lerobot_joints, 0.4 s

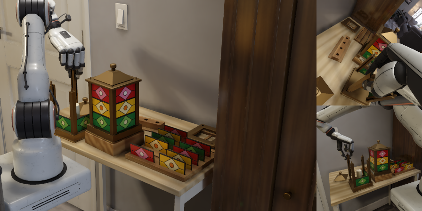R joints -52 33 71 -74 132 90, 482 364 221, 1 -3 -100, 7 -100 3, 3, tips 20 50 176, 23 83 177, 10 64 89, -14 61 79, -31 59 72. Torso joints 477. Base. Camera -649 -1172 850, 68 63 -38, 69 -73 1
{"j1.pos": -52.2, "j2.pos": 33.1, "j3.pos": 71.2, "j4.pos": -74.1, "j5.pos": 132.3, "j6.pos": 89.7, "grip.pos": 2, "thumb_x.pos": 19.5, "thumb_y.pos": 49.7, "thumb_z.pos": 175.8, "index_x.pos": 23.2, "index_y.pos": 83.1, "index_z.pos": 177.3, "middle_x.pos": 9.6, "middle_y.pos": 64.2, "middle_z.pos": 89.0, "ring_x.pos": -14.0, "ring_y.pos": 60.9, "ring_z.pos": 79.2, "little_x.pos": -30.9, "little_y.pos": 59.1, "little_z.pos": 71.8, "t1.pos": 477.5, "forward.pos": 0.0, "left.pos": 0.0, "turn_left.pos": 0.0}

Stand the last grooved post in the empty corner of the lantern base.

{"j1.pos": -51.9, "j2.pos": 35.1, "j3.pos": 68.8, "j4.pos": -75.9, "j5.pos": 136.0, "j6.pos": 89.2, "grip.pos": 0, "thumb_x.pos": 21.2, "thumb_y.pos": 63.7, "thumb_z.pos": 171.8, "index_x.pos": 25.0, "index_y.pos": 70.2, "index_z.pos": 172.8, "middle_x.pos": 9.5, "middle_y.pos": 64.2, "middle_z.pos": 88.9, "ring_x.pos": -14.3, "ring_y.pos": 61.3, "ring_z.pos": 78.9, "little_x.pos": -30.3, "little_y.pos": 59.1, "little_z.pos": 71.9, "t1.pos": 477.5, "forward.pos": 0.0, "left.pos": -0.1, "turn_left.pos": 0.0}
